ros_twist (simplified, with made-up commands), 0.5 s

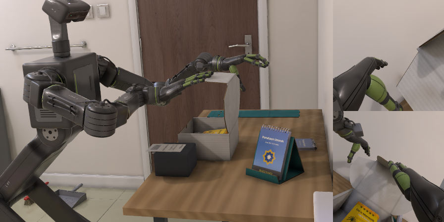R 534 -3 186, 79 18 -59, 58 12 81, 30, tips 56 104 75, 27 143 97, 4 153 102, -18 144 98, -40 123 86. L 706 199 228, 72 -18 -68, -65 17 -74, 96, tips 16 17 120, 21 -110 123, 4 -112 122, -12 -113 119, -28 -110 98. Base. Camera 893 -1574 539, -28 93 -23, 96 27 -7

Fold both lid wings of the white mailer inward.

right_twist: {linear: {x: -0.014, y: 0.002, z: 0.072}, angular: {x: -0.03, y: 0.07, z: 0.00}}
right_gripper: {position: 0.030}
right_thumb: {thumb_x: 0.000, thumb_y: 0.000, thumb_z: 0.000}
right_index: {index_x: 0.000, index_y: 0.000, index_z: 0.000}
right_middle: {middle_x: 0.000, middle_y: 0.000, middle_z: 0.000}
right_ring: {ring_x: 0.000, ring_y: 0.002, ring_z: 0.000}
right_little: {little_x: 0.000, little_y: 0.000, little_z: 0.000}
left_twist: {linear: {x: 0.000, y: 0.000, z: 0.000}, angular: {x: 0.00, y: 0.00, z: 0.00}}
left_gripper: {position: 0.096}
left_thumb: {thumb_x: 0.000, thumb_y: 0.000, thumb_z: 0.000}
left_index: {index_x: 0.000, index_y: 0.000, index_z: 0.000}
left_middle: {middle_x: 0.000, middle_y: 0.000, middle_z: 0.000}
left_ring: {ring_x: 0.000, ring_y: 0.000, ring_z: 0.000}
left_little: {little_x: 0.000, little_y: 0.000, little_z: 0.000}
cmd_vel: {linear: {x: 0.000, y: 0.000}, angular: {z: 0.000}}
